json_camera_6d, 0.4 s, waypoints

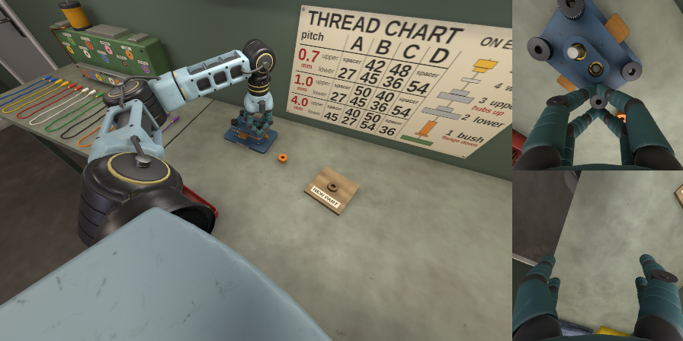R 406 177 172, -1 61 79, -4 -79 61, 112, tips 19 -66 131, 19 66 131, -19 66 131, -19 -66 131. L 7 -144 648, 0 61 79, 96 -21 16, 0, tips 19 4 131, 19 -7 131, -19 -4 130, -19 4 131. Base. Head 47 52. Camera 515, 0 -61 -79
{"right": {"position": [0.406, 0.177, 0.172], "rotation": [-0.999, 0.023, -0.033, -0.038, -0.790, 0.611], "gripper": 0.112, "thumb": [0.019, -0.066, 0.131], "index": [0.019, 0.066, 0.131], "middle": [-0.019, 0.066, 0.131], "ring": [-0.019, -0.066, 0.131]}, "left": {"position": [0.007, -0.144, 0.648], "rotation": [-0.264, -0.765, 0.587, 0.965, -0.211, 0.159], "gripper": 0.000, "thumb": [0.019, 0.004, 0.131], "index": [0.019, -0.007, 0.131], "middle": [-0.019, -0.004, 0.130], "ring": [-0.019, 0.004, 0.131]}, "base": [0.000, 0.000, 0.000], "head": [0.816, 0.916]}

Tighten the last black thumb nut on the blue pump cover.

{"right": {"position": [0.406, 0.177, 0.172], "rotation": [-0.999, 0.023, -0.033, -0.038, -0.790, 0.612], "gripper": 0.112, "thumb": [0.019, -0.066, 0.131], "index": [0.019, 0.066, 0.131], "middle": [-0.019, 0.066, 0.131], "ring": [-0.019, -0.066, 0.131]}, "left": {"position": [0.006, -0.144, 0.649], "rotation": [0.779, -0.497, 0.383, 0.627, 0.619, -0.473], "gripper": 0.000, "thumb": [0.019, -0.006, 0.126], "index": [0.019, 0.010, 0.122], "middle": [-0.019, 0.009, 0.123], "ring": [-0.019, -0.011, 0.123]}, "base": [0.000, 0.000, 0.000], "head": [0.816, 0.916]}
